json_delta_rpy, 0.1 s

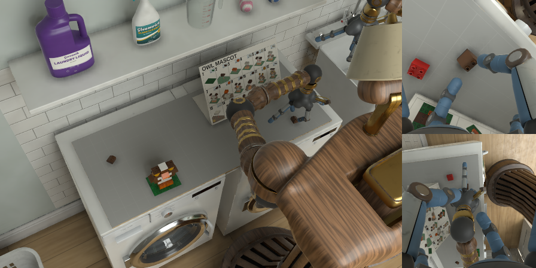R 474 -477 438, 0 0 -100, -62 79 0, 44, tips 0 -32 179, 143 0 160, 0 32 179, -145 0 158. L 510 -332 65, 0 0 -100, -99 12 0, 44, tips 0 32 179, 144 0 159, 0 -31 179, -145 0 158. Base. Camera -266 741 1674, 46 -32 -83, -50 -86 5

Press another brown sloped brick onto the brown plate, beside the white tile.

{"left": {"grip": 0.23}}
